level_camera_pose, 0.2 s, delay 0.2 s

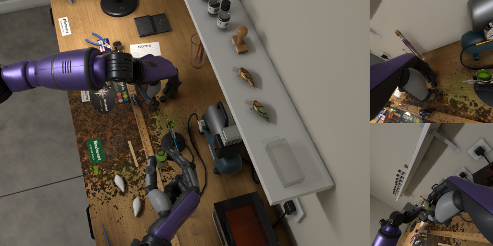R -52 1120 533, -36 0 93, 93 0 36, 26, tips 26 54 217, 42 106 220, 11 106 219, -18 75 98, -39 73 89. L -71 1340 911, 0 100 0, -69 0 -73, 42, tips 26 -48 218, 42 -116 219, 11 -116 219, -18 -70 116, -38 -68 105. Camera 1366, 1 86 51, 100 -1 0
R487780383464500593593500536026t500500500i500500500m500500500r500500500l500500500 L482835478500600500431500427042t500500500i500500500m500500500r500500500l500500500

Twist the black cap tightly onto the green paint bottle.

R487780383464500593593500536012t503530491i498485495m500488495l501500500 L482835478500600500431500427027t500492500i500507500m500509500
